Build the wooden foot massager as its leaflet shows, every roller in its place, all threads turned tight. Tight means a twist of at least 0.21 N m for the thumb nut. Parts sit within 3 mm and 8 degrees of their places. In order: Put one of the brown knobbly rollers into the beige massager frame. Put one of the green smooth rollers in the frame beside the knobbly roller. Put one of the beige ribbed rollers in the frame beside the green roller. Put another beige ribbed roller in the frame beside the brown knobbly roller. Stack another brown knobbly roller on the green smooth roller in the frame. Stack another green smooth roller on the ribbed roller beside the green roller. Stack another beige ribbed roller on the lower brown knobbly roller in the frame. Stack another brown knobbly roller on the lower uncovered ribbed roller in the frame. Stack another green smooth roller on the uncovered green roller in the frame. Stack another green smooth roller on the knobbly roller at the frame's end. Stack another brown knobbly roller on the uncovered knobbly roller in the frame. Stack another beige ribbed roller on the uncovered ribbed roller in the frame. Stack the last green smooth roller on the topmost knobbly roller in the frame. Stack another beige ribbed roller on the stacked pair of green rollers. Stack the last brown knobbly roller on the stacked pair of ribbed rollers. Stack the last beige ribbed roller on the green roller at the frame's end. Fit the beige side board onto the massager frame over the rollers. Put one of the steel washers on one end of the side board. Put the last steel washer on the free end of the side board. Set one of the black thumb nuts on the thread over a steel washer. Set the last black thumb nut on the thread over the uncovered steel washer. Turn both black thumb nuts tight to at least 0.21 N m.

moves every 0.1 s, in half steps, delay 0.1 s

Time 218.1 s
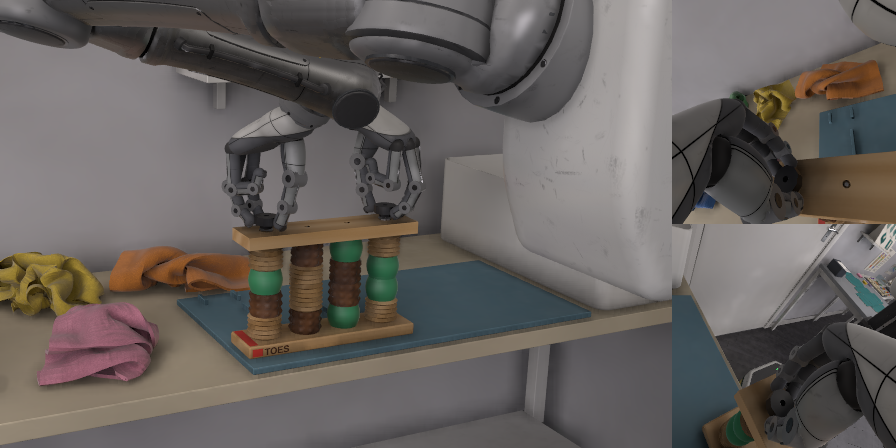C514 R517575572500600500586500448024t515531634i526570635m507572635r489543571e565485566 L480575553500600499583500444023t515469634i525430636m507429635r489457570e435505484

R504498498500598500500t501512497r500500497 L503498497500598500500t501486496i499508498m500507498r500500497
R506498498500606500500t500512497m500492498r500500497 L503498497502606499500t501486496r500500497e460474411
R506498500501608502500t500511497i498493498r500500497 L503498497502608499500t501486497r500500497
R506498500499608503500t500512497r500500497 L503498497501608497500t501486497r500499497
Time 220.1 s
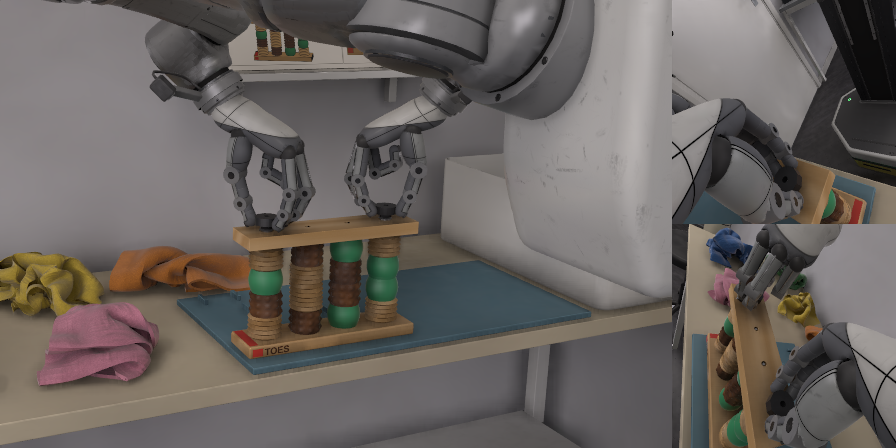C514 R517575572500600499403500526022t515531634i526568635m507570635r489547560e605464576 L480575552501600501405501530022t515469634i526431636m507430635r489454560e434495482

R501498497502608499500t500513496i499495499m499494497e458526503 L502498499499608503500t500486496m500506498
R505498496501608497500t500513496e450538504 L504498498499608503500t500486496e562502576
R505498496501606497500t500513496 L504498498500606504500t500485496
R502498495503606497500t500512497m500494498e405506471 L504498498500606504500t500485496i499506498e550498551
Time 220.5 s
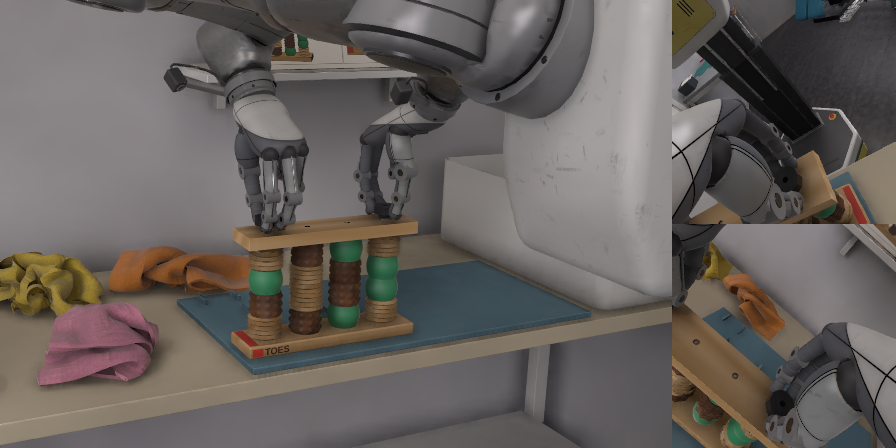C514 R517575572500600499448501586022t515532634i526569635m506570635r489547560e596466575 L480575552502600501452501588022t515469634i526432636m507430635r489454560e445498497

R502498495504594498500t499512497 L502498499500594504500t500485496
R502498495504556498500t499512497 L502498499499556503500t500485496
Rt499512497 L502498499501520502500t500485496
Rt499511497 Lt499485496
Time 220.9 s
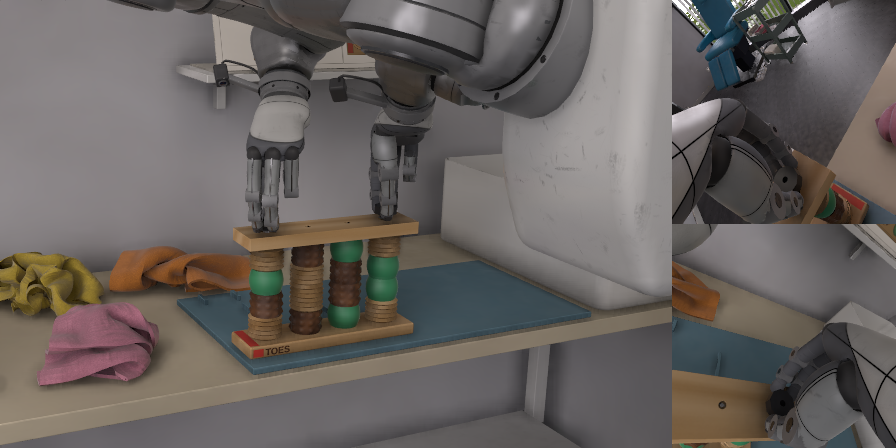C514 R517575572500600500499500600022t516532634i526569635m506570635r489547560e582467570 L480575552502600499503501600022t515469634i526431635m507430635r489454560e451497504

Rt499511497 L502498499t499486496
R503498497500496500500t499507498i499496499m500496499 L502498499501498502500t499491498i500504499m500504499
R503498497500488500500t500502500i500499500m500499500e507496501 L502496499501490502500t500498500i500501500m500501500
R503496497500470500500t500499500i500501500m500500499 L502496499501470502500t500501500i500499500m500499500
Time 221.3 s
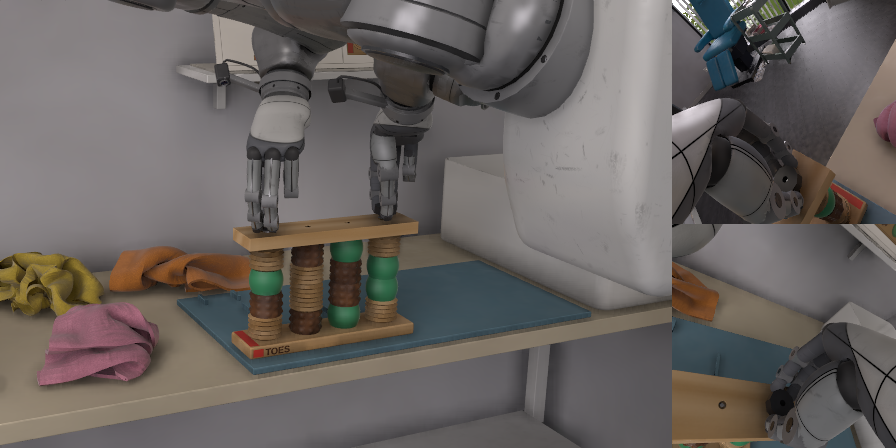C514 R517575572500600500497500600022t515532634i526570635m506571635r489547560e581467570 L480575553501600500502500600023t515469634i526431636m507429635r489454560e451497504

R504496498500434500500m500500499 L501496497500434500500e486504487
R504498498498402501500t500499500m500500499 L500498496500402500500t500501500i499499500
R506498498498386501500t500499500i500501500m500501500e604510536 L500498496500388500500t500501500m500499500e459498454
R506500500498384501500t499497500i500503500m500504501 L500498496499386498500t499503500i500496500m500496500
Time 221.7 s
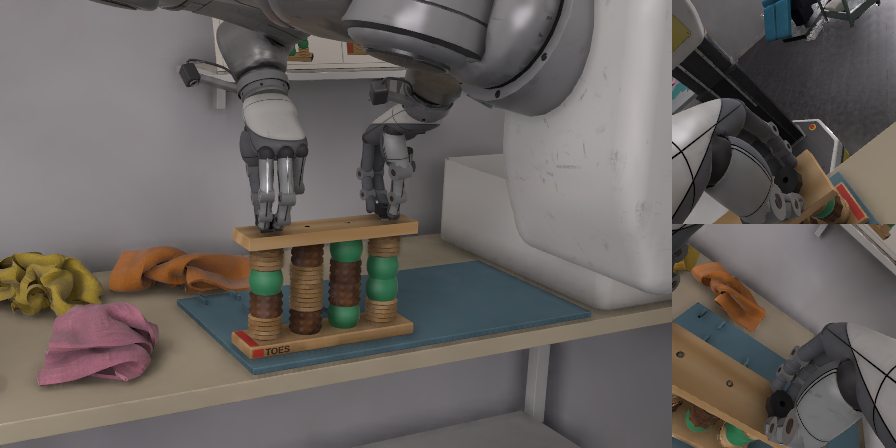C514 R517575572500600500449500586026t515530634i526571636m506572635r489547560e591466574 L480575552500600500452500588026t515471635i526429636m507428635r489454560e447497500

R504498498500384500500 L500496496501384497500t499504500m500496500e446488429
R504496498499384503500i500503500m500502500r500499501 L500498494502386499500t500503500i500496500m500498500r500501501
R504498498499384503500r500498505 L500498494502386499500r500502505e450476419
R504498500498384501500t500499500r500499506 L500498496501386497500r500502508e459464419
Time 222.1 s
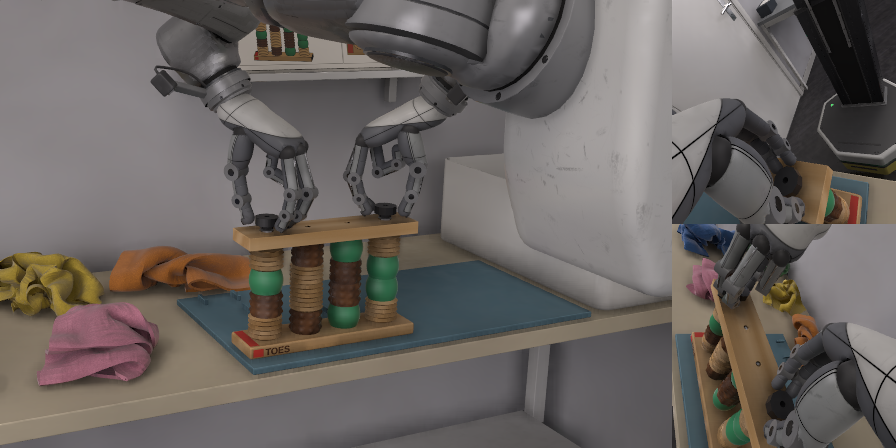C514 R517575572501600501402500521032t515527634i526575636m506575635r489546561e608468578 L480575552499600500403499525034t514475634i526425636m507425635r489455561e437494486

R503498501498384501500r501499506 L501498497502386499500r500501508
R503498503498396501500r501499505 L500498496502396499500r500501505e488432446
R505498502497430499500r500499504 L505496496504430498500r500500503
R504498500497460499500r500499503 L505496496504462498500
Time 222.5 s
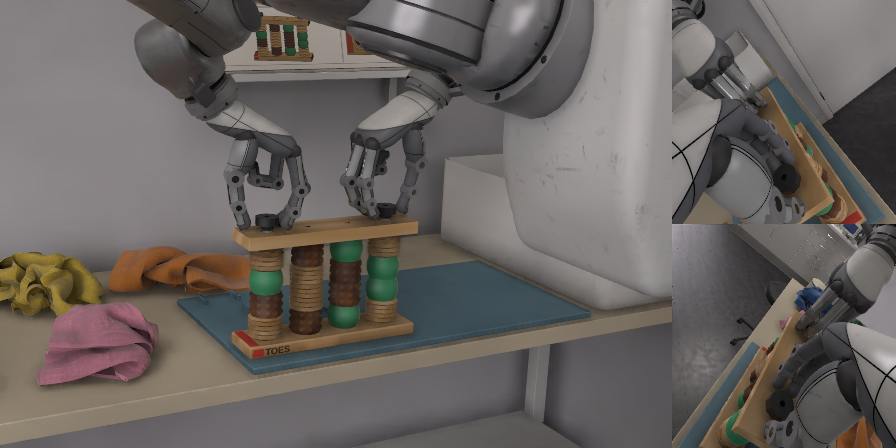C514 R518575572500600501415500448033t515526634i526575636m506575635r489544569e605469578 L479575552499600499413499452034t514475634i525424636m507425635r489457570e431483471

R502498499498476501500m501500500 L505498496502476499500r500500501
R502500499500478500500e488518503 L504498498502478499500
R502498499500478500500 L504498498502478499500
R501498497500478500500e489524505 L504498498501478502500
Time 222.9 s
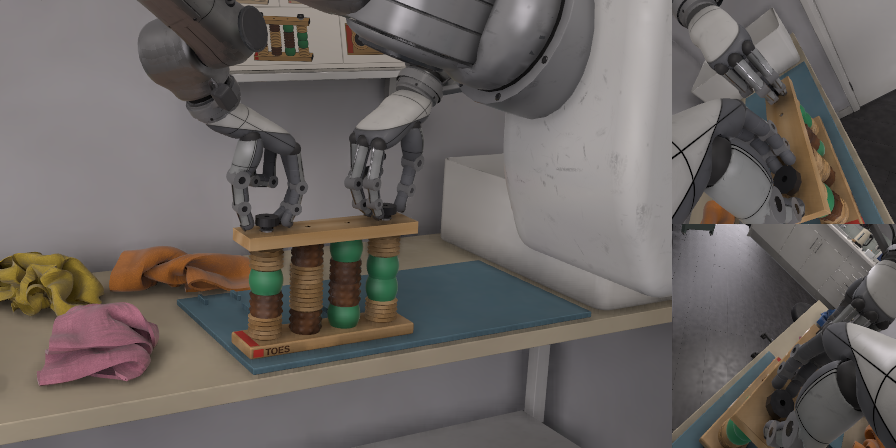C514 R518575572500600500426500433033t515526634i526575636m507575635r489543571e601471578 L480575552500600500423500436034t514475634i525424636m507425635r489457571e432475470

R501498497500480500500 L500498500501478502500e524460520
R504500498500480500500e489524505 L499498503501478502500e521468519
R502498499500478500500 L508502494500480500500e501500502
R502498499500478500500e487528505 L513502490499480498500e466552471
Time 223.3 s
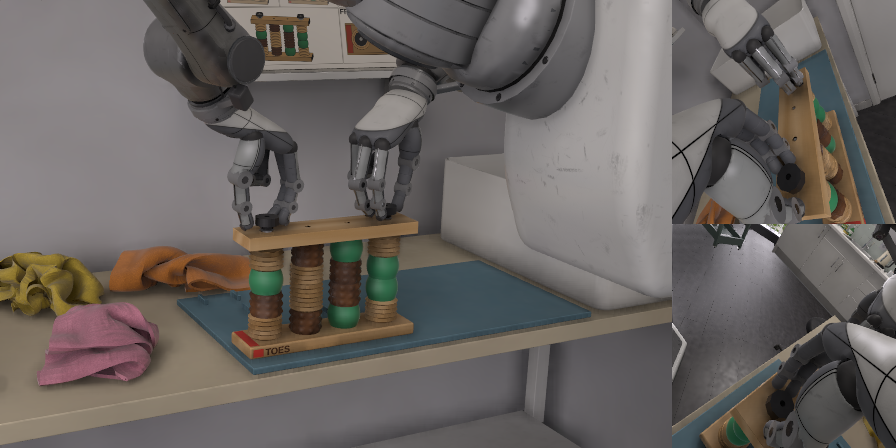C514 R518575572500600500437500422033t515526634i526575636m507575635r489543571e600474578 L479575552499600500434499425034t514475634i525424636m507425635r489457571e437466473

R499498498500462500500 L509502490499464498500
R499498498500438500500 L498498496500438500500
R498498496500422500500e434548493 L497498499503420501500
R499500498499408498500 L501498502503406501500
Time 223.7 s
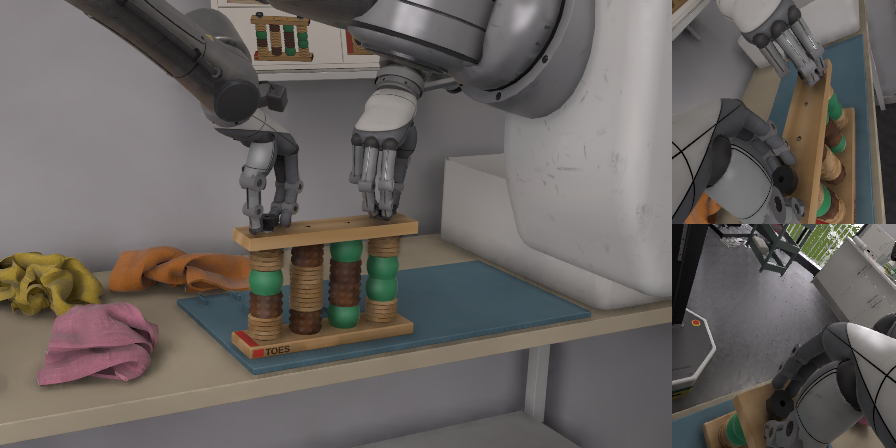C514 R517575572499600500467500406033t515526634i526575636m507575635r489543571e595478579 L480575551499600498462498408034t514475634i525424636m507424635r489457571e428483463

R503500501501396497500 L503498503503394501500e501568528
R503498501502388499500 L505496502503388501500
R501498497502386499500 L507496501503386501500
R500498496501386497500 L506500500501386502500
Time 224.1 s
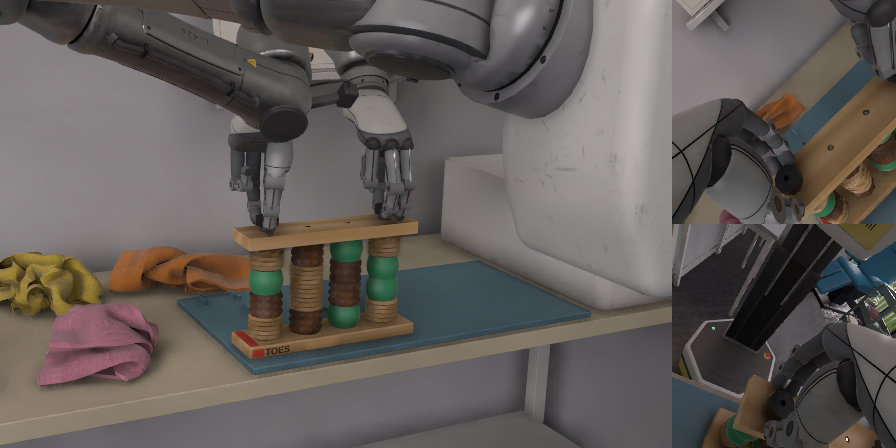C514 R517575573499600500540500408033t515526634i526575636m507575635r489543571e578485574 L480575552500600500535500406034t514475634i525424636m507425635r489457571e427498466

R501498497501390497500 L506500500499390503500e551508606
R501496497501426497500 L506498500497426503500
R502496499501468497500
L504498498
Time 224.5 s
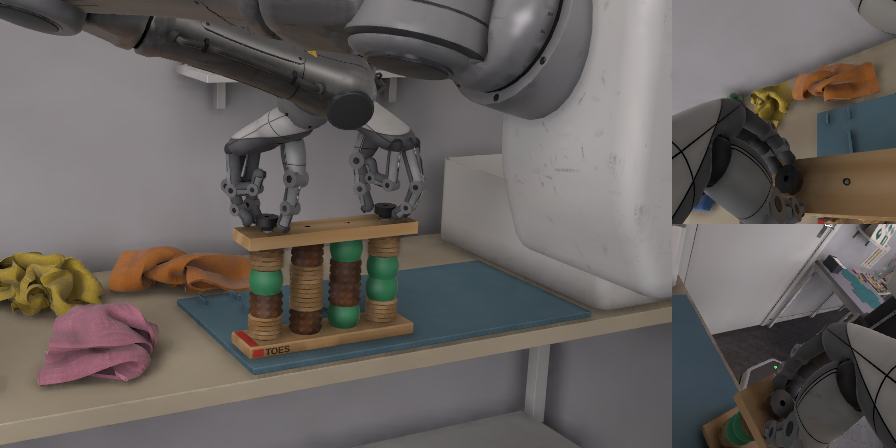C514 R517575573500600499586500449033t515526634i526575636m507575635r489543571e566485566 L480575552501600500584500446034t514475634i525424636m507425635r489457571e434501483

hold
R503500497t500501500i500498500m500499500 Lt500498500i500503500m500501500
R504502498501500502500t501504500i500494500m500495500 L503500501t501494500i500506500m500505500
Li500506500m500505500
